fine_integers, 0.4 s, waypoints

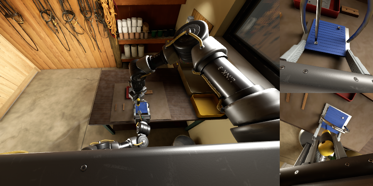R 476 -5 213, 0 0 -100, 62 -78 0, 32. L 458 -33 34, 82 0 -57, 1 -100 0, 101. Base. Head -2 55. Camera 122 -3 818, 57 -2 -82, -4 -100 0
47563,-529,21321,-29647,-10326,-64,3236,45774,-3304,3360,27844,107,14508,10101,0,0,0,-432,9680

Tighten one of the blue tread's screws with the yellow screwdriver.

47481,-436,21319,-21692,-22692,-37,46,45778,-3306,3373,27829,111,14538,9145,1,-1,-2,-438,9675
